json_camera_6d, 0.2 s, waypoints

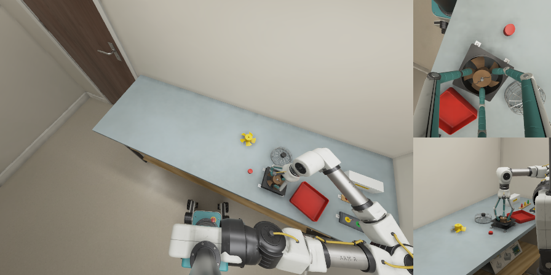R 390 235 856, 1 45 89, 41 -81 41, 56, tips 0 -35 199, 30 17 200, -30 17 199. Base. Camera 935, -1 -45 -89
{"arm": {"position": [0.390, 0.235, 0.856], "rotation": [-0.910, -0.368, 0.192, 0.415, -0.813, 0.409], "gripper": 0.056, "thumb": [0.000, -0.035, 0.199], "index": [0.030, 0.017, 0.200], "middle": [-0.030, 0.017, 0.199]}, "base": [0.000, 0.000, 0.000]}

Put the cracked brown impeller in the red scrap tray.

{"arm": {"position": [0.391, 0.234, 0.856], "rotation": [-0.910, -0.368, 0.192, 0.415, -0.813, 0.409], "gripper": 0.047, "thumb": [0.000, -0.030, 0.199], "index": [0.025, 0.014, 0.200], "middle": [-0.026, 0.015, 0.199]}, "base": [0.000, 0.000, 0.001]}
